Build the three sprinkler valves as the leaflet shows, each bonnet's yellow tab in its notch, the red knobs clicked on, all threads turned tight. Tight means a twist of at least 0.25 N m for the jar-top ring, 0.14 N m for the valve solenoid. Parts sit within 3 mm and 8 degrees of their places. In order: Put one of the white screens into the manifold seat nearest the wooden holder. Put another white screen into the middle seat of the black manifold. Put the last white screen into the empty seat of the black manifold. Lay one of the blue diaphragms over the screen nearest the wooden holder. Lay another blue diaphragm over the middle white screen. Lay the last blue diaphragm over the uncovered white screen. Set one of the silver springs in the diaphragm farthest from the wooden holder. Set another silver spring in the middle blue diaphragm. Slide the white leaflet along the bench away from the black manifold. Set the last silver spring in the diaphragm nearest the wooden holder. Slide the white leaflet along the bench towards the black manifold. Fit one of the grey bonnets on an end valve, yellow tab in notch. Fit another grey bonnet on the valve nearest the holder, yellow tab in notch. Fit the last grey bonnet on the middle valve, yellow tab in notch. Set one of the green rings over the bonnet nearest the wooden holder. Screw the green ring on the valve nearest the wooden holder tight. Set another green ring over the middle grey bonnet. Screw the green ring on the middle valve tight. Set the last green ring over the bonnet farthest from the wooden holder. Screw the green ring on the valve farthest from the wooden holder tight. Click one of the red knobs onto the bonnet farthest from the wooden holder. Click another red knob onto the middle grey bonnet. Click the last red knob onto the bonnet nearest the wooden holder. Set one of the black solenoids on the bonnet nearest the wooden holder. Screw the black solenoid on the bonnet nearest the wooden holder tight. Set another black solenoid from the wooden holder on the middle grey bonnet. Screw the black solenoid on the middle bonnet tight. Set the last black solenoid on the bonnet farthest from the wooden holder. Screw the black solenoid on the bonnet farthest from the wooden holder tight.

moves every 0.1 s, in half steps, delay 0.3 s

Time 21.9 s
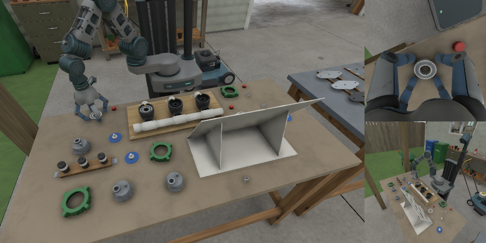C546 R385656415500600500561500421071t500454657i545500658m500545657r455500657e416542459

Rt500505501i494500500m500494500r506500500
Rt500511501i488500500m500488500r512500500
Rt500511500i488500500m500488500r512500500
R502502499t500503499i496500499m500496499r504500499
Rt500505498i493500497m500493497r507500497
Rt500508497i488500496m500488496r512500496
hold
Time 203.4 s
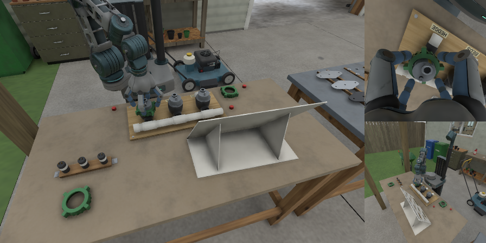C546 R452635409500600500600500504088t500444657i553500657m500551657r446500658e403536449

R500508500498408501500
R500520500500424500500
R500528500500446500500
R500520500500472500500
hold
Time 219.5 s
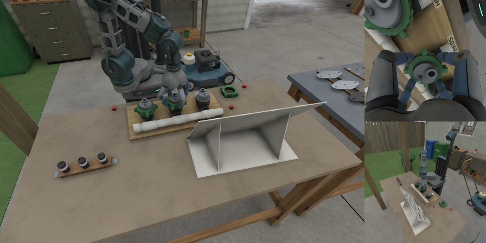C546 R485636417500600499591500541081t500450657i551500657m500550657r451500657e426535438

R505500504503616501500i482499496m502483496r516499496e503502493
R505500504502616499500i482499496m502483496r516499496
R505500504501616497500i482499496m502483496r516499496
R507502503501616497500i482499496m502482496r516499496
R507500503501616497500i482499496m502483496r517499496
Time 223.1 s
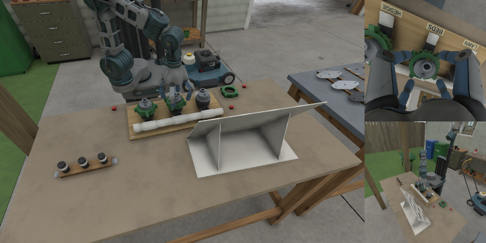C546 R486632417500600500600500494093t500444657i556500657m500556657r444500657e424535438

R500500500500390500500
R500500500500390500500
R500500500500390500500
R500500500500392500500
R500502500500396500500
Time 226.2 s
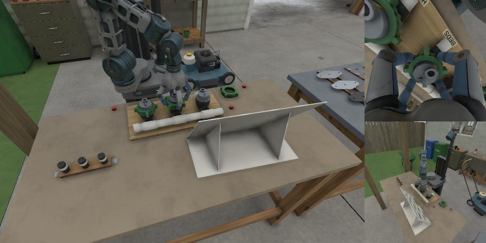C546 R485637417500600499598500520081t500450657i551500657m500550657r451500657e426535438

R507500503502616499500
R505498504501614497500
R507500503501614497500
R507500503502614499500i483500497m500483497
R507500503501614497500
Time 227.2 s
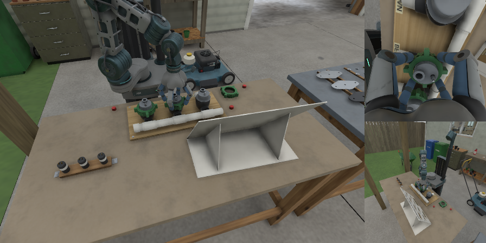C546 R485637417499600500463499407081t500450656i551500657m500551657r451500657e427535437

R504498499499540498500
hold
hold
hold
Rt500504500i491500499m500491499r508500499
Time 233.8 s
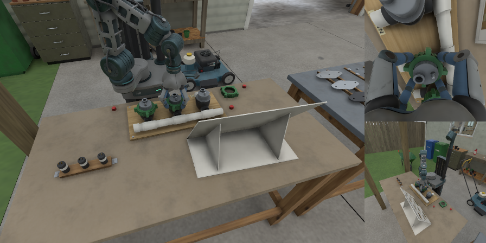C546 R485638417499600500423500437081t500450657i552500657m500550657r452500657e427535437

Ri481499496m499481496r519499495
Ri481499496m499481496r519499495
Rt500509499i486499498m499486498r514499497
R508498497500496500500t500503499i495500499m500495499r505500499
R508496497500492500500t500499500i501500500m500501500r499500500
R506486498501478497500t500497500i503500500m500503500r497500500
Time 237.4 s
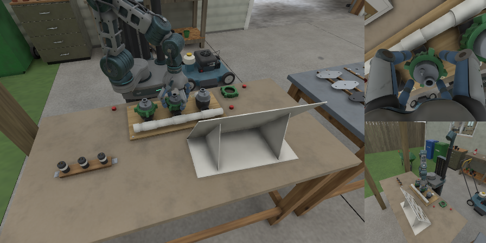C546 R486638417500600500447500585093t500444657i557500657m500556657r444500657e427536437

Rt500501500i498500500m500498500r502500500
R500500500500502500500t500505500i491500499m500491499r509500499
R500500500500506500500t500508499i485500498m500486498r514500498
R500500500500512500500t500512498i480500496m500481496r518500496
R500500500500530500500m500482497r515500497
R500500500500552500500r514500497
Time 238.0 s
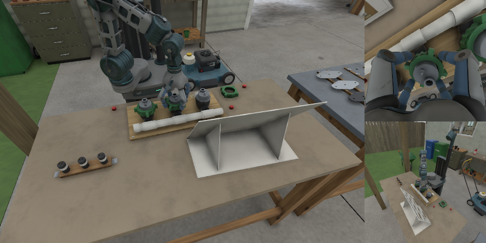C546 R486638417500600500448500585087t500447657i554500657m500553657r448500657e427536437

R501500502500578500500
R501500502500598500500m500483497
R501500502500606500500
R501500502500606500500
R501500502500606500500
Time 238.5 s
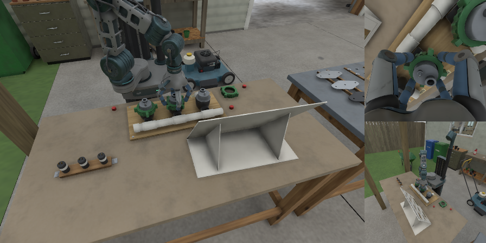C546 R486638417500600500485500599081t500450657i552500657m500550657r452500657e427535437

R502500503500606500500
R502500503500606500500
R502500503500606500500
R503500505500606500500
R503500505500606500500
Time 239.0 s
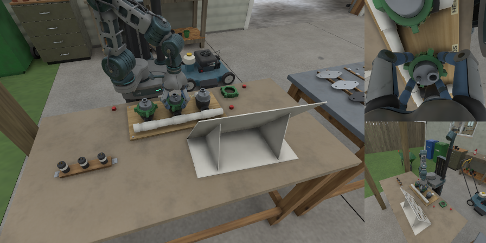C546 R485638417500600500575500566081t500450657i552500657m500550657r452500657e427535437

R505500504500606500500
R505500504500606500500e498502494
R505500504500606500500
R505500504501606497500
R507500503502606499500
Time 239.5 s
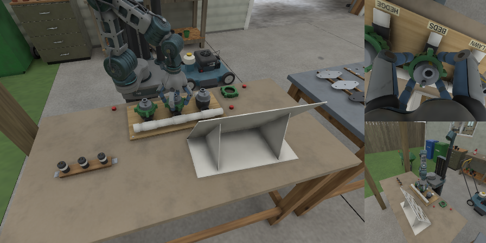C546 R485638417500600500596500472081t500450657i552500657m500550657r451500657e427535438

R507500503499606498500
R507500503499606498500
R508500502502604499500
R507500500502596499500
R507500500499584498500
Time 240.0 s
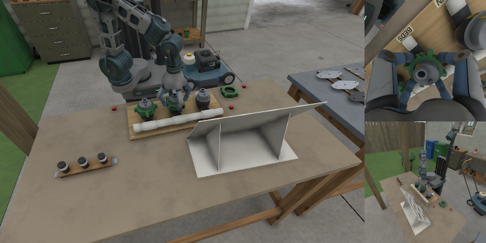C546 R485638417499600500528500404081t500450657i551500657m500550657r451500657e427535437

R507500500499564498500
R507498500501546497500
R507498500502532499500
R506500498500524500500
R506500498499522498500
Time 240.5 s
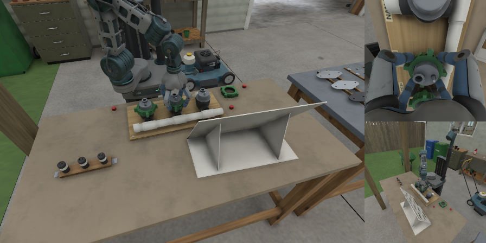C546 R485638417499600500448499414081t500450656i551500657m500551657r451500657e427535437

R506498498499524498500
R506498498501524497500
R506500498501522497500
R506498498499522498500
R506498498500524500500
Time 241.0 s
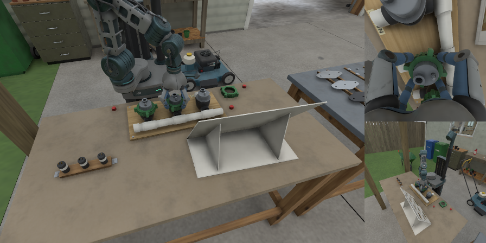C546 R485638417499600500428499431081t500450656i551500657m500551657r451500657e427535437

R506498498500524500500
R504498499499522498500
R504498499499522498500
R504498499501524497500
R504498499501524497500
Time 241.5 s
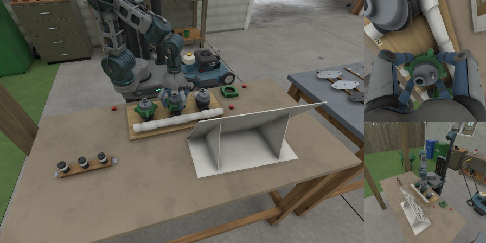C546 R485638417499600500414499449081t500450656i551500657m500551657r451500657e428535437

R504498499499524498500
R504498499500524500500
R504498499500524500500
R500500500500496500500
Rt500508499i483501497m500482496r515501497
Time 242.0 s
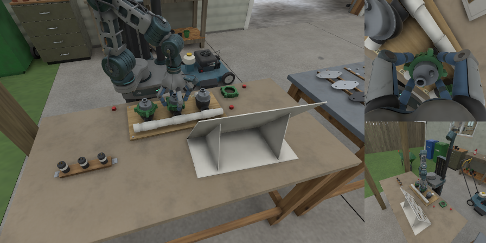C546 R485638417500600500405500469081t500450656i551500657m500551657r451500657e427535437

hold
hold
Ri483501497r515501497
Rt500506499i488501498m500487497r511501498
Rt500502500i497500500m500496500r503500500
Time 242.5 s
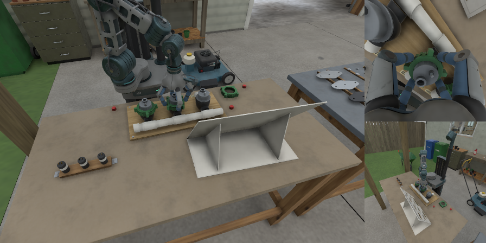C546 R485638417499600500404499472081t500451657i551500657m500551657r451500657e428535437

R500498500t500499500i501500500m500501500r499500500
R500496500t500496500i503500500m500503500r497500500
R500494500t500494500i505500500m500505500r493500500
R500486500t500488500i511500500m500512500r487500500
R502474503500496500500t500491501i508500500m500509500r489500500
R509456511500484500500m500505500r494500500
R519442521500470500500m500501500r498500500
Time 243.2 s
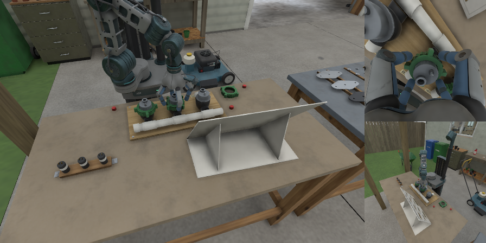C546 R485637418499600500404500471091t500445657i556500657m500555657r446500657e427535437

R536442539500464500500
R550452553500464500500
R561466563500464500500
R567478564501464502500
R573490562501464502500
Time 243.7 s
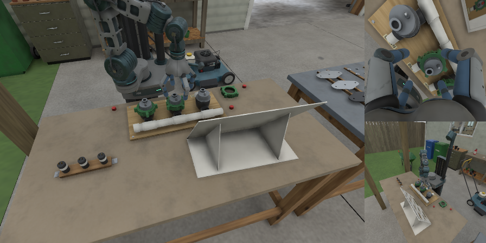C546 R491624424500600500413500451106t500438658i562500657m500562657r438500657e424535439

R576498560500466500500
R578504556501466497500
R579508550502464499500
R583512545502464499500
R585516541501464497500
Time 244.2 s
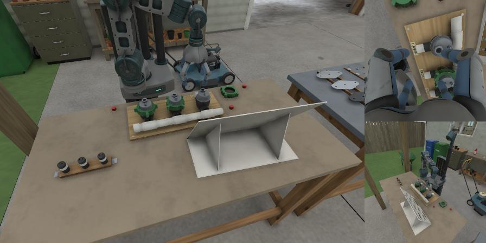C546 R510620440499600500434499425106t500438658i562500657m500562657r438500657e439535438

R583522538501464497500
R585526534499466498500
R587530529499466498500
R586532524501464497500
R583538519501464497500
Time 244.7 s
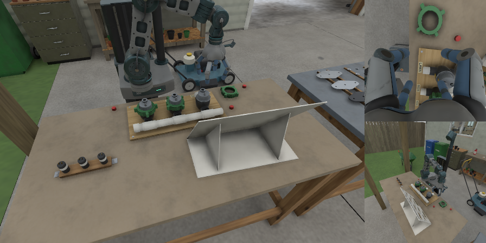C546 R532625452500600500463500407106t500438658i562500657m500562657r438500657e462538442

R579544517501464497500
R567548513499464498500
R548546507499466498500
R527536501501470497500e527526501
R512526499501476497500
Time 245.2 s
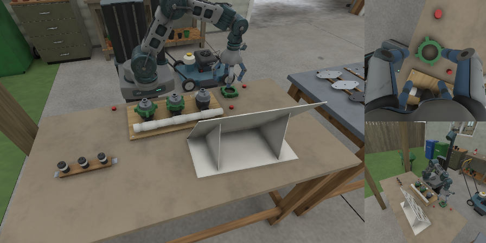C546 R555635458500600500496500400106t500438658i562500657m500562657r438500657e485545448

R502512499
hold
R499500498500500500500
R499500498
R500504500i498500500m500499500r501500500
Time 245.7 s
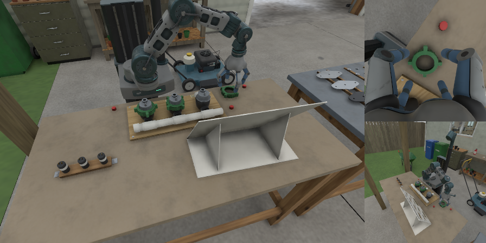C546 R560642459500600500516500401106t500438658i562500657m500562657r438500657e493551449

R500520500t500504500i492500500m500493500r507500500
R497536499t500501500i499500500m500499500r501500500
R497544499t500506500i492500500m500492500r509500500
R499542498t500501500i501500500m500501500r499500500
R499532498m500501500
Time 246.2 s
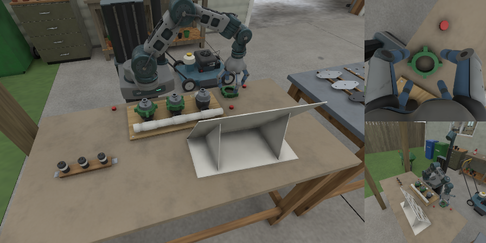C546 R560645459500600500516500401101t500439658i559500657m500559658r441500657e494552449

R500520500
hold
hold
hold
Rt500501500i499500500m500499500r501500500
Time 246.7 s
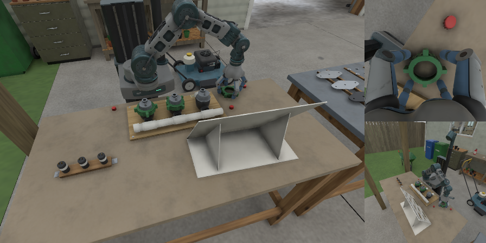C546 R560654459500600500516500401099t500441658i559500657m500559658r441500657e497555449

Rt500512500i488500500m500488500r512500500
hold
Rt500510500i489500500m500489500r511500500
Rt500502499i495500499m500495499r505500499
Rt500507498i488500498m500487497r512500498
Rt500512497i481500496m500480495r519500496
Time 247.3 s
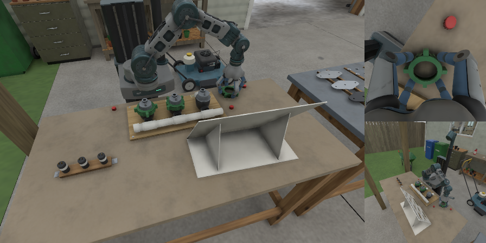C546 R560654459500600500516500401083t500450658i551500657m500552658r448500658e497555450

Ri482500496
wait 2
R500492500
R499482498500498500500
R495470496500486500500
R491460494500470500500
R485452488500452500500
R476452482500438500500
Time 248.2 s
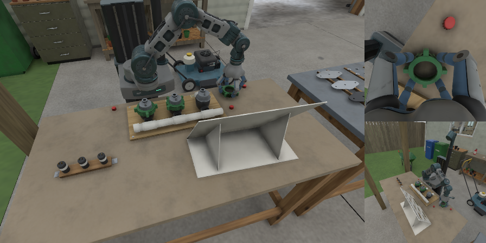C546 R560652459500600500517500401081t500450657i550500657m500551657r449500657e496554449

R471454478500424500500
R469456475500412500500
R468458473498406501500
R464462471499404503500
R461466471499404503500
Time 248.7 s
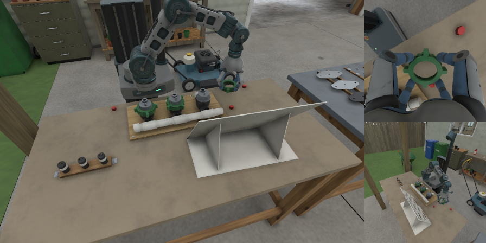C546 R555640455501600500561500421081t500450657i550500657m500551657r449500657e488549447

R463466470500406500500
R463468470500406500500
R460470469498404501500
R459474467499404503500
R459474467501406502500
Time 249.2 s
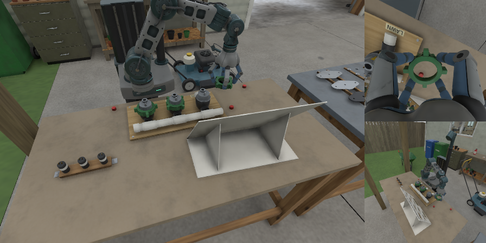C546 R546630447500600500600500498081t500450657i550500657m500551657r449500657e476544442

R458476466500406500500
R456480467498404501500
R456484467498404501500
R455488465500406500500
R454494463500410500500
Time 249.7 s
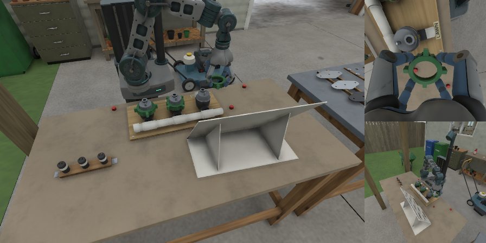C546 R535623438500600501564500577081t500450657i550500657m500551657r449500657e464540438

R457502464498416501500
R467516472498428501500
R478524481500440500500
R486524490500456500500
R495518496500472500500
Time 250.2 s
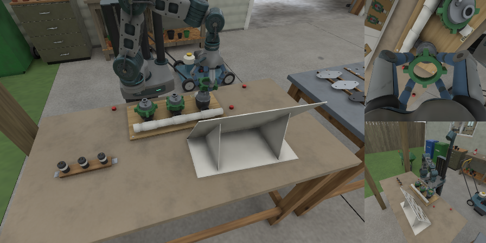C546 R522621429500600500484500599081t500450657i550500657m500551657r449500657e453538436

R500508500500486500500
R500502500
hold
hold
R500512500500492500500
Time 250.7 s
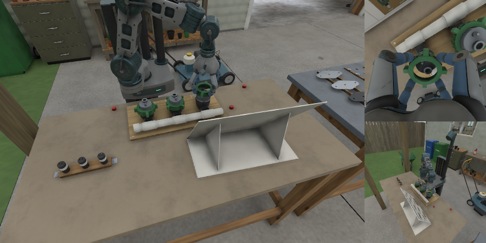C546 R519626426500600500450500586081t500450657i550500657m500551657r449500657e451538435

R499524498500484500500
R499532498500482500500
R500532500500482500500
R500528500500482500500
R500522500500486500500
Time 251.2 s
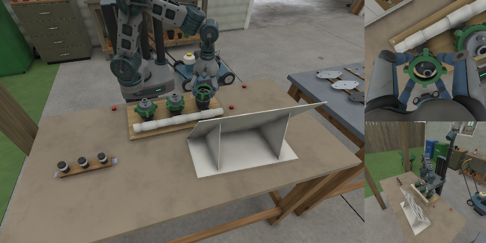C546 R519630426500600500443500582081t500450657i550500657m500551657r449500657e452539435

R500514500499490498500
R500510500499494498500t500511498m499482496
hold
Rt500510498m499481496
hold
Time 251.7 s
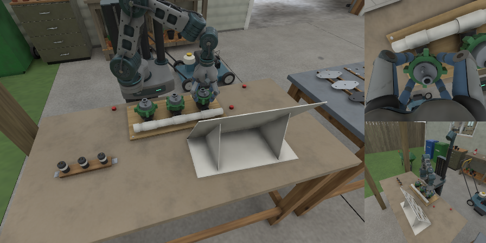C546 R519636426500600500433500574081t500451657i550500657m500551657r449500657e455540435

hold
R502502499500530500500e503508498
R502502499500566500500m499481496r519500496
R502500499500592500500m499481496
R502502499500608500500m499481496
R502502499500616500500i482500496m499481496
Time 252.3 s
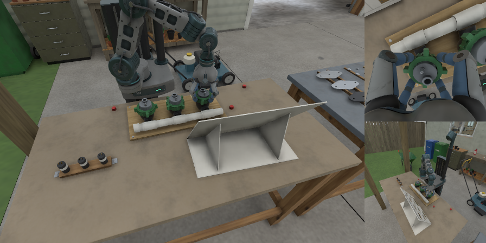C546 R519636426500600499444500583081t500451657i550500657m500551657r449500657e454540435

R500502500500616500500m499481496r518500496
R500502500500616500500m499481496
R500502500502616499500m499481496
R500502500502616499500m499481496
R501502502500616500500m499481496
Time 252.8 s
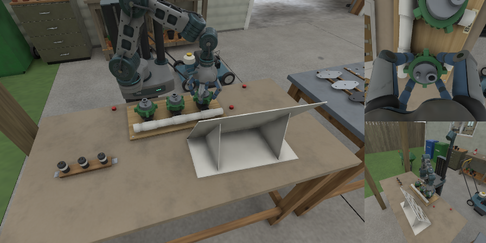C546 R519636426499600499541501591081t500451657i550500657m500551657r450500657e455540435

R503502501500616500500m499481496
R503502501500616500500m499482496
R503500501500614500500m499482496e496508498
R503500501502614499500m499482496
R503502501501616497500m499482497
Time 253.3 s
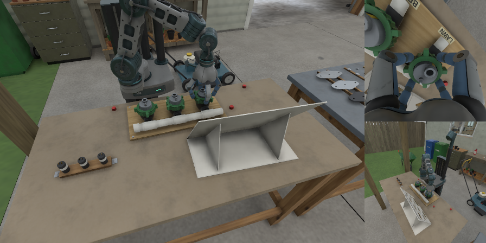C546 R519636426500600500600500506081t500450657i550500657m500551657r450500657e455539435

R503502501500616500500m499482497
R503500501500614500500m499482497
R503502501499614498500m499482496
R503502501499614498500m499482496
R504500499500614500500m499482496
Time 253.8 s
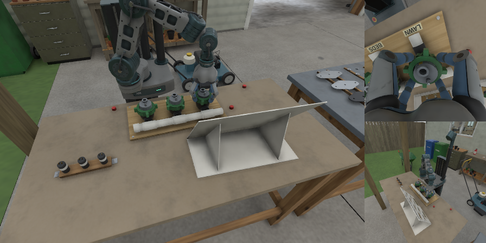C546 R519636426500600500553501415081t500450657i550500657m500551657r449500657e455540434

R503502498500614500500m498481496
R503502498499612498500m498481496
R503500498499594498500m498482496
R503500498500570500500m498482496
R504500499500540500500m498481496
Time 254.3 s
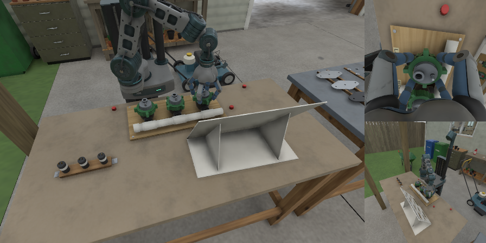C546 R519637426500600500451500413081t500451657i549500657m500551657r449500657e455539435

Rt500510499m498481496
Rm498481496
Rm498481496
Rt500507499i487500497m499486497r514500497
Rt500502499i495500499m500495499r505500499
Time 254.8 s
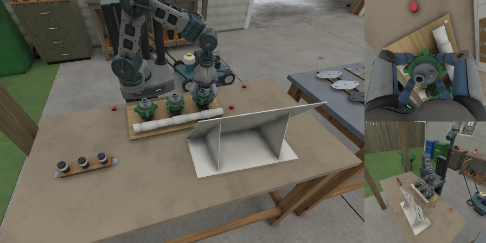C546 R519637426500600500418500443081t500451657i549500657m500551657r449500657e455539435

R502498499500494500500t500499500i501500500m500501500r499500500
R502488499500476500500t500497500i503500500m500503500r497500500
R502478499500456500500t500495500i505500500m500505500r495500500
R500478500500432500500t500494500i506500500m500505500r495500500
R500484500500412500500m500503500r497500500
R500490500500398500500m500501500
R498496501500392500500
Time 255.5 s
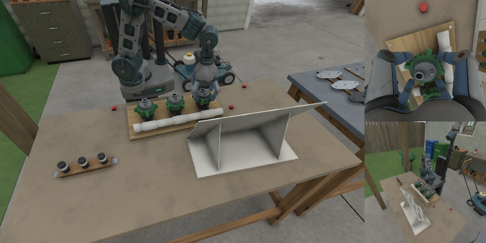C546 R519634426500600500433500425089t500446657i553500657m500555657r445500657e454539435

R497500499500390500500
R499500498500390500500
R500500500500390500500
R500500500500390500500
R500500500500390500500
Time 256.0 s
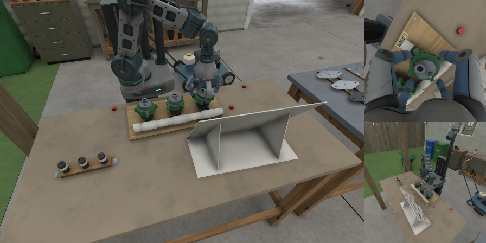C546 R519632426500600500524500403094t500443657i556500657m500557657r443500657e453538435

R500500500500390500500
R501500502500390500500
R500500500498390501500
R500500500498390501500
R500500500500390500500
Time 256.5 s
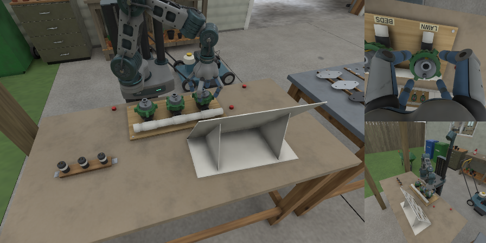C546 R519632426500600501596500472094t500443657i556500657m500557657r443500657e453539435

R500500500500390500500
R500500500500390500500
R498500501500390500500
R498500501500390500500
R500500500500390500500
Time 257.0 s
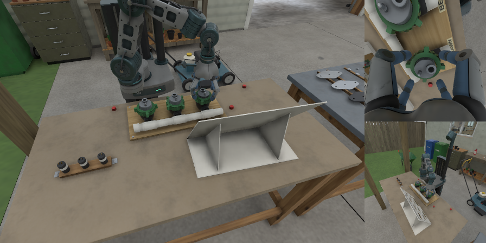C546 R519632426500600500573500568094t500443657i556500657m500557657r443500657e454539435

R500500500500392500500
R500504500499396498500
R499508498499402498500e494508499
R499518498500422500500
R500528500500444500500
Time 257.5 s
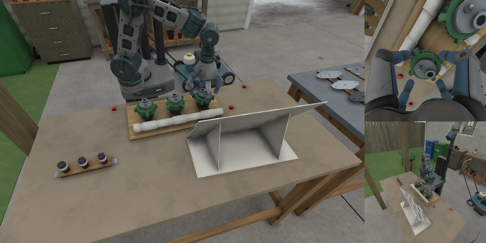C546 R519632426499600500480500598094t500443657i556500657m500557657r443500657e454539435

R501520502500470500500
R498508501500490500500
hold
R500500500
Rt500506500i494500500m500494500r506500500
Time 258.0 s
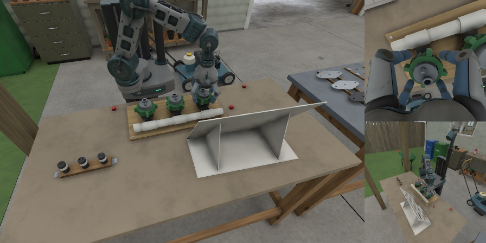C546 R519637426499600500432500573094t500443657i556500657m500557657r443500657e455541434

R500498500500502500500t500501500i498500500m500498500r502500500
R500498500t500506499i491500499m500491499r509500499
R500500500500506500500t500505500i495500500m500495500r505500500
R500500500500512500500m500495500r505500500
R502500499499532498500t500500501i499500500m500499500r501500500
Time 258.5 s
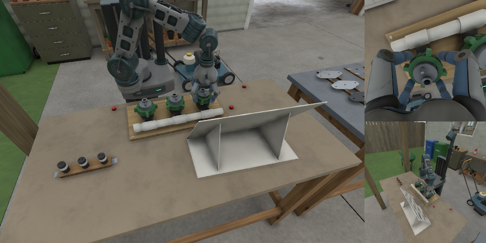C546 R519637426500600500432500574088t500446657i554500657m500554657r446500657e455541434

R500500500500556500500t500504500i491500499m500491499r509500499
R500500500500584500500t500509498i483500497m500483497r516500497
R502502499500604500500t500512498i479500496m500479496r520500496
R502502499500614500500t500512498
R502502499500616500500
